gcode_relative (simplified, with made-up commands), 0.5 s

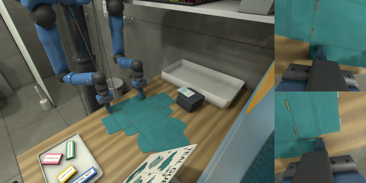R 405 -97 15, 26 -1 -97, -11 -99 -2, 0. L 434 149 24, 25 -2 -97, -11 -99 -1, 0. Base. Camera 1009 -358 668, -61 50 -62, 63 77 0

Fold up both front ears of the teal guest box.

T1 G91 G1 X4.8 Y42.3 Z39.3 A13.3 B-1.3 C-0.4 S0.1
T2 G91 G1 X0.0 Y0.0 Z0.0 A0.0 B0.0 C0.0 S0.2
